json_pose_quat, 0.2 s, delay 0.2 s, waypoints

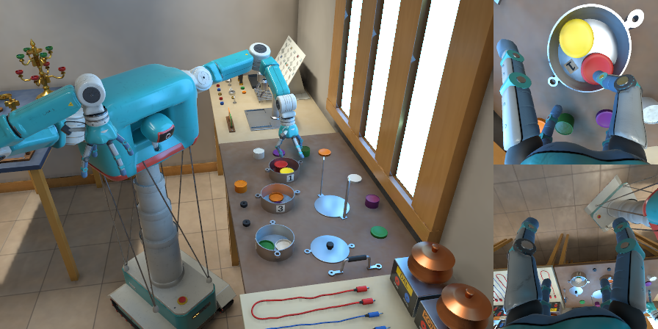R 315 -302 1162, 0 0 -100, 0 100 0, 126, tips 0 -73 123, 72 0 123, 0 72 123, -72 0 123. L 374 463 864, 17 -6 -98, -35 -94 -1, 69, tips 0 41 123, 93 0 111, 0 -41 123, -93 0 111. Base. Camera 1259 -746 1761, -58 61 -54, 74 67 -3
{"right": {"position": [0.315, -0.302, 1.162], "rotation": [0.000, 0.000, -1.000, -0.002], "gripper": 0.126, "thumb": [0.000, -0.073, 0.123], "index": [0.072, 0.000, 0.123], "middle": [0.000, 0.072, 0.123], "ring": [-0.072, 0.000, 0.123]}, "left": {"position": [0.374, 0.463, 0.864], "rotation": [0.013, 0.980, -0.179, 0.089], "gripper": 0.069, "thumb": [0.000, 0.041, 0.123], "index": [0.093, 0.000, 0.111], "middle": [0.000, -0.041, 0.123], "ring": [-0.093, 0.000, 0.111]}, "base": [0.000, 0.000, 0.000]}

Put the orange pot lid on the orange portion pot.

{"right": {"position": [0.315, -0.301, 1.163], "rotation": [0.001, 0.000, -1.000, 0.000]}, "left": {"position": [0.385, 0.513, 0.862], "rotation": [0.006, 0.989, -0.132, 0.069], "gripper": 0.070, "thumb": [0.000, 0.042, 0.123], "index": [0.095, 0.000, 0.109], "ring": [-0.096, 0.000, 0.109]}}
